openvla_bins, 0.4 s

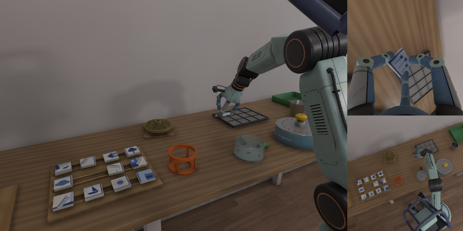R 233 -23 1035, -28 67 69, 45 -55 71, 44, tips 0 -35 147, 16 9 142, -31 19 147. Base. Camera 1260, -2 -92 -39

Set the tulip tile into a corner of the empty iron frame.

176 133 167 126 158 139 51 128 128 128 128 128 128 128 128 128 128 128 128
